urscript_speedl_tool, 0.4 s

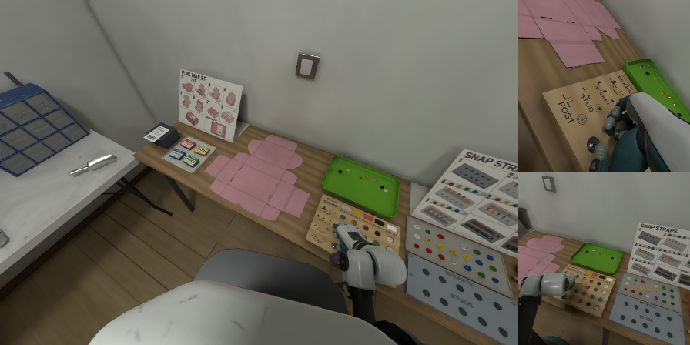R 283 665 174, 0 100 1, 1 -1 100, 12, tips 17 28 107, 18 65 108, 7 43 70, -10 40 62, -22 40 56. Base. Camera 1498, 0 80 60, 100 0 0

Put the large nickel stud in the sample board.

speedl(in_tool([-0.051, 0.213, -0.007, 0.01, 0.00, 0.23]), a=5)
rq_move(227)
set_thumb([0.000, 0.003, -0.002])
set_index([0.000, -0.003, 0.000])
set_middle([-0.001, 0.000, 0.003])
set_ring([0.000, -0.001, 0.006])
set_little([-0.001, 0.000, 0.005])
set_base([0.000, 0.000, 0.000])
